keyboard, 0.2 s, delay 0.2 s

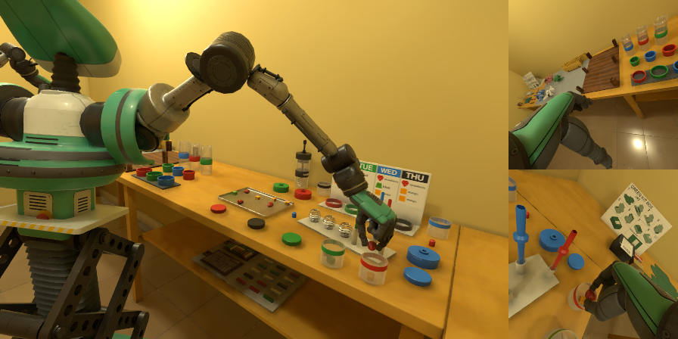R 301 319 564, -1 100 0, 84 1 -54, 8, tips 16 30 124, 15 61 125, 7 45 63, -10 42 56, -22 41 51. L -821 68 1091, 0 100 0, -15 0 -99, 96, tips 15 12 123, 21 -106 124, 4 -106 125, -13 -107 122, -28 -104 102. Base. Camera 408, 1 25 97, 100 -5 0

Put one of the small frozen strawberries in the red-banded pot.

R> x8
